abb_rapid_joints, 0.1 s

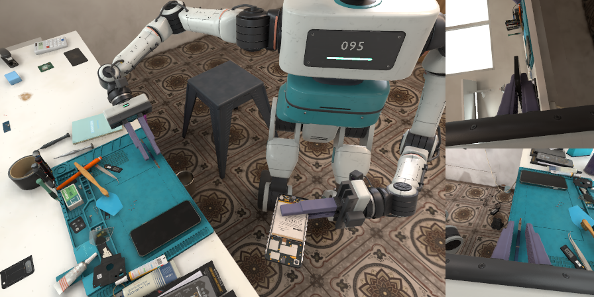R joints 101 121 -111 97 -40 66 -87, 319 -498 26, 57 58 -57, 71 -70 0, 24. L joints 11 5 -23 102 82 -51 26, 463 -108 51, 29 -96 0, 0 0 -100, 8. Torso joints 206. Camera 814 -131 640, -65 -20 -73, -21 97 -8
T_ROB_R: MoveAbsJ [100.5,121.4,-111.3,96.6,-40.3,65.9,-87.3], vmax, fine, tool0;
T_ROB_R: g_MoveTo 24.4;
T_ROB_L: MoveAbsJ [10.6,4.5,-22.9,101.9,82.0,-51.2,25.7], vmax, fine, tool0;
T_ROB_L: g_MoveTo 7.5;
Set_torso [205.8];

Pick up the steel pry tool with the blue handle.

T_ROB_R: MoveAbsJ [100.7,121.4,-112.4,96.9,-40.2,64.6,-87.6], vmax, fine, tool0;
T_ROB_R: g_MoveTo 17.4;
T_ROB_L: MoveAbsJ [10.6,4.5,-22.9,101.9,82.1,-51.2,25.5], vmax, fine, tool0;
T_ROB_L: g_MoveTo 0.2;
